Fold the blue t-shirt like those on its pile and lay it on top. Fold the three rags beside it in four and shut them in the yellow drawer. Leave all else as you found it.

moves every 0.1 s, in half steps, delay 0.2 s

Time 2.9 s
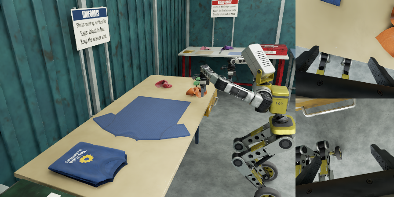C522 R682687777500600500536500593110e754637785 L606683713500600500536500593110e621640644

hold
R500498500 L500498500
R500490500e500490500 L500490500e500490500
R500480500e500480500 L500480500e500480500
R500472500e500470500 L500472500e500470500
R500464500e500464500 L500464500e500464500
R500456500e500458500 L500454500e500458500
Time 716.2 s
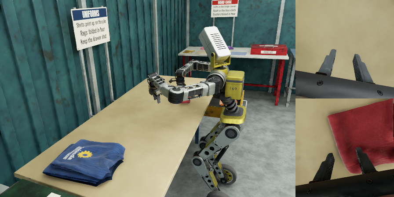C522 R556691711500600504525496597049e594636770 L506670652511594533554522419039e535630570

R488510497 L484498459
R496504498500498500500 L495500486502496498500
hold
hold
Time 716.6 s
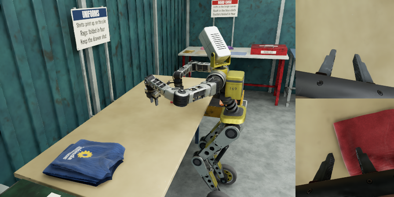C522 R553693710501600504523496597049e592637768 L502669641511593536566521427039e539630565

R504504500
R506510499
R506512499502500500500
R506512499
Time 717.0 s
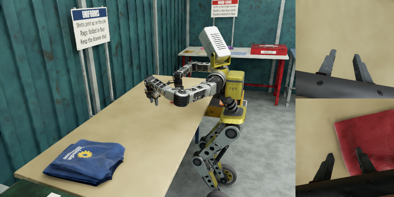C522 R553694710501600504522496597049e593638768 L502669641511592537566521428039e539630565

R506512497
R506510499
R502506500
hold
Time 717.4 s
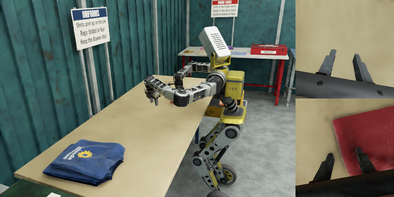C522 R555697710501600505522495597049e593639768 L502669641511592537566521428039e539630565

hold
hold
R500502500
R500506500
R500508500
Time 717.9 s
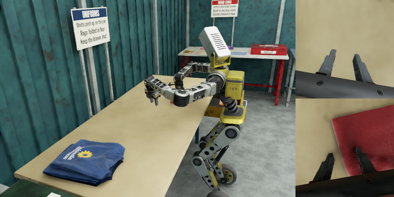C522 R555697710501600504522495597049e593639768 L502669642511592537566521428039e539630565

R500508500
R502508500
R502510500
R500510502
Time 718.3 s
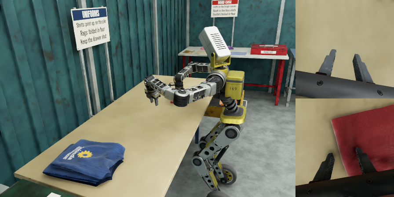C522 R555699710501600504522495597049e593640768 L502669642511592537566521428039e539630565

R498508502
R500508502
R500510500
R500512500
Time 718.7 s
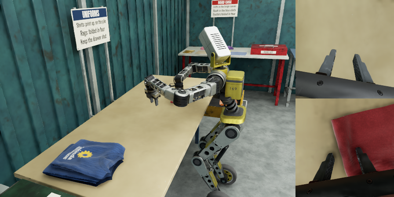C522 R555701710501600504522495597049e593641768 L502669641511592537566521428039e539630565

hold
R500510500
R500508500
R500508502500500500497
hold
R500508504498500500496
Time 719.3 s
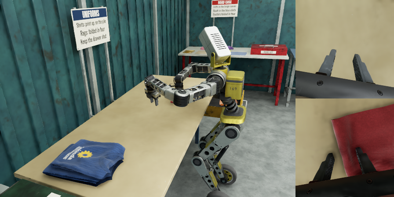C522 R555701710501600505522495597049e593641768 L502669641511592537566521428039e539630565

R503508506
hold
R503508506500500500500
R503508506500500500494
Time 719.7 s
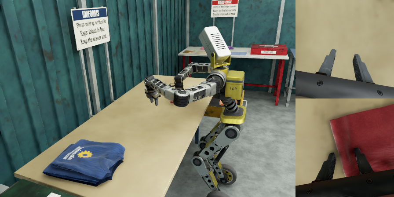C522 R555701710501600505522495597042e593641769 L502669641511592537566521428039e539630565

R503508506
R502510504500500498497
R503510506
R503508506498500500497
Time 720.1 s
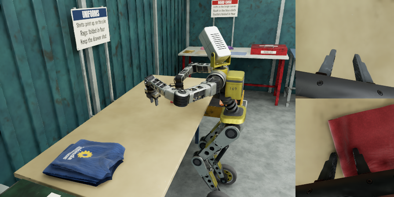C522 R555701711500600505522495597033e594641769 L502669641511592537566521428039e539630565

hold
R503510506498500500497
R503510506500500498500
R503508506500500498497
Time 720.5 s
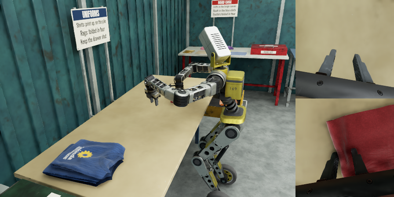C522 R555701712500600505522495597027e595641770 L502669641511592537566521428039e539630565

R503508506
R503510506500500500497
hold
R503510506500500500497
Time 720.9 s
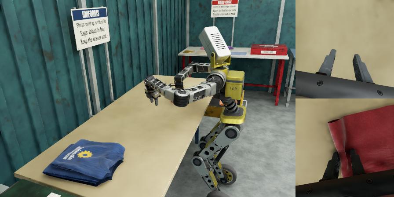C522 R556701713501600505522495597021e595641770 L502669641511592537566521428039e539630565

hold
R503508506498500498496
R503508506
R503510506500500500496
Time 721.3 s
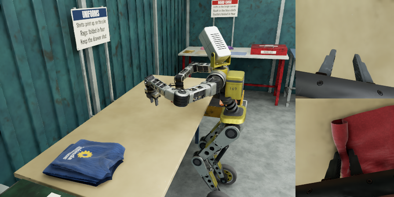C522 R556701713500600505522495597016e596641771 L502669641511592537566521428039e539630565

R503510506
R503508508500500498493
R503508512500500498493
R503510510500500500493
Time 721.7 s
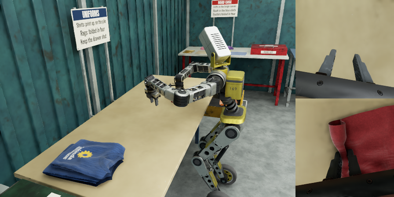C522 R556701714500600505522495597013e596641771 L502669641511592537566521428039e539630565

R503510506500500500493
R502508504500500498494
hold
hold
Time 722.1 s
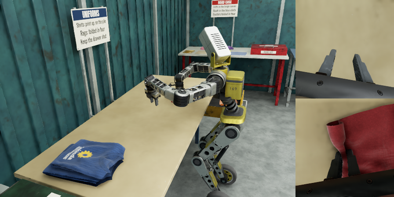C522 R556701715500600505522496597012e597641772 L502669641511592537566521428039e539630565

hold
hold
R505492508498502500500
R507476513498504500500
R505462514496504500500
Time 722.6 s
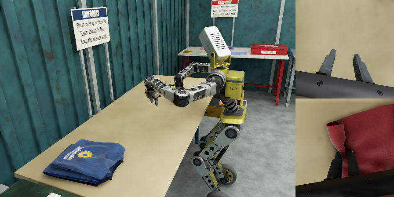C522 R556700716501600504522496597012e598640772 L502669641511592537566521428039e539630565

R505458512496504500500
R505460512496504500500
R505460514496504500500
R508462519498504500500
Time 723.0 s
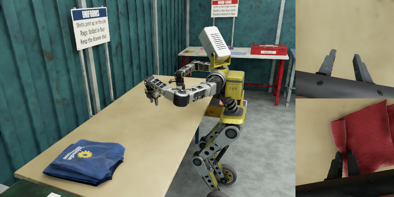C522 R558692719500600501526499597012e601637775 L502669642511592537566521428039e539630565

R511462525500504500500
R511462527500504500500
R511464527500506500500
R511464527500506500500
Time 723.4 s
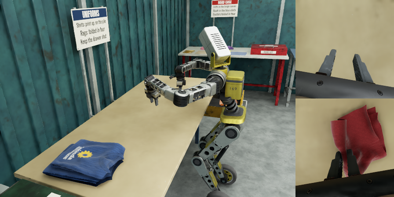C522 R560683723500600500529500596012e606633778 L502669642511592537566521428039e539630565

R511464529500506500500
R511464529500504500500
R511464527500504500500e525480512
R511464527500506500500e525476510
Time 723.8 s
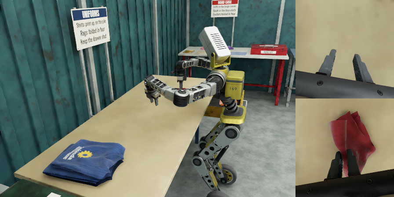C522 R562675730500600500533500595012e612630781 L502669642511592537566521428039e539630565

R511464529500506500500
R517470532500506498500
R522476538
R526482540500504500500
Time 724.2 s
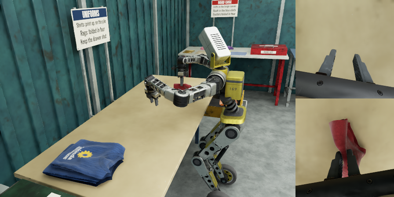C522 R565668736500600500537500593012e618626784 L502669641511592537566521428039e539631565

R526482540500504500500
R526482538500504500500
R524482536502504500500
R514488523502504500495
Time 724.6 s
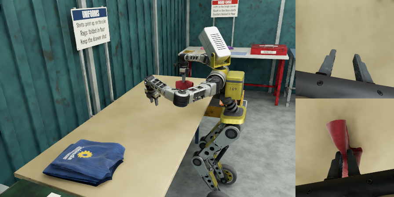C522 R571664744500600500539501592010e627626786 L502669642511592537566521428039e539631565

R505496508500502500495
R500502500500500498495
hold
R500500500500500500500
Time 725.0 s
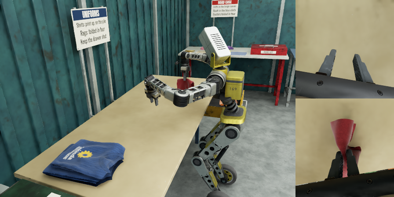C522 R572662747500600500541500591010e630625787 L502669641511592537566521428039e539631565

hold
hold
hold
hold
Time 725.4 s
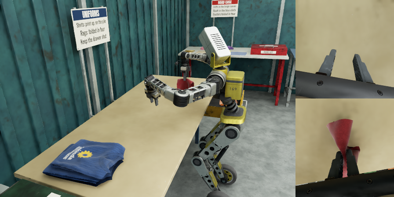C522 R572662747500600500541500591010e630625787 L502669642511592537566521428039e539631565

hold
hold
hold
hold
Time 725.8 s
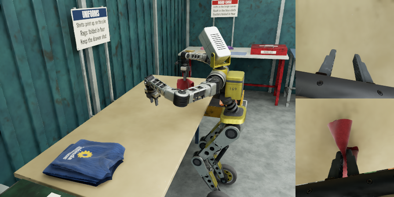C522 R572662747500600500541500591010e630625787 L502669642511592537566521428039e539631565

hold
hold
hold
hold
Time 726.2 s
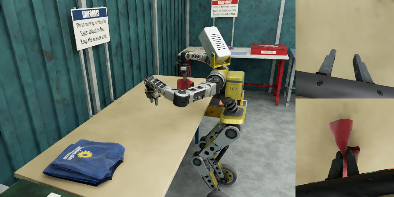C522 R572662747500600500541500591010e630625787 L502669642511592537566521428039e539631565

hold
hold
hold
hold
